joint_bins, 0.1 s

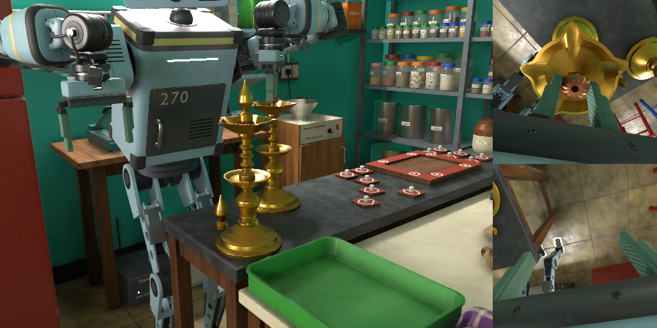R joints -45 115 71 99 101 -92 33, 477 -398 265, 0 0 -100, 0 -100 0, 110. L joints 132 28 -94 107 -70 90 -62, 420 86 308, 0 0 -100, 63 -77 0, 33. Torso joints 457. Base. Camera 1362 -653 449, -79 55 -26, 57 82 -2

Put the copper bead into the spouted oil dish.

128 128 128 128 128 128 128 255 127 128 127 129 127 127 128 0 128 128 128 128
